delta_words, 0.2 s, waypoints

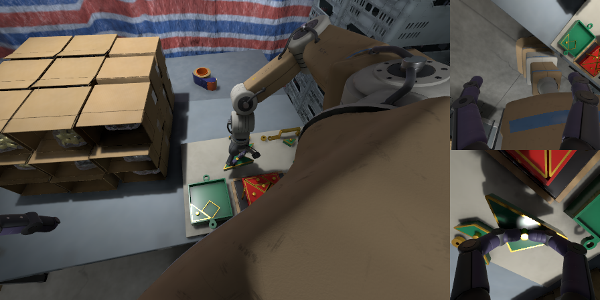R 51 643 379, -1 100 1, -71 0 -70, 8, tips 0 -13 129, 0 11 130. L -264 227 -8, 0 100 0, 67 0 74, 126, tips 0 75 146, 0 -74 147. Base. Head -48 56. Camera 730, 0 83 56, 100 0 0

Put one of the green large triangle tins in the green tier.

R left 12 up 17 near 27 ccw 18 close 8t500505497i500491496 L right 0 tipaway 0 B500500500
